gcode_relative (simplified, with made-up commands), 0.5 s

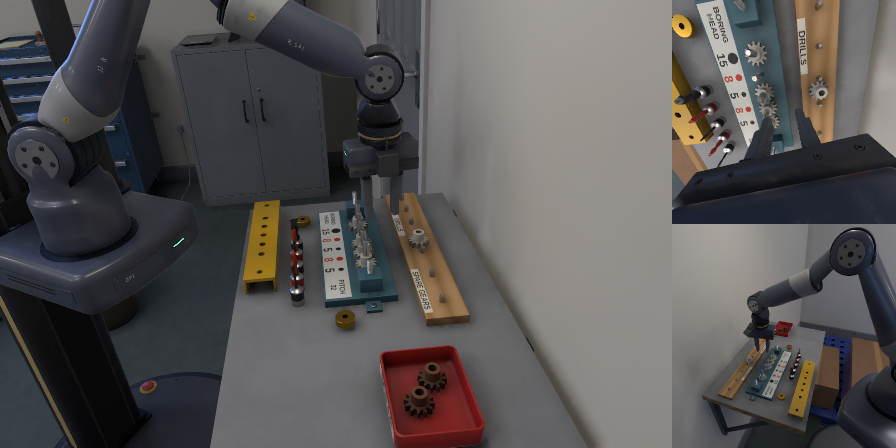R 538 203 102, 0 0 -100, 78 62 0, 34. Base. Camera 815 -479 502, -41 76 -50, 90 44 -7

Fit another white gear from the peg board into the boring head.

G91 G1 X46.2 Y40.9 Z-27.2 A0.0 B0.1 C-7.7 S33.9
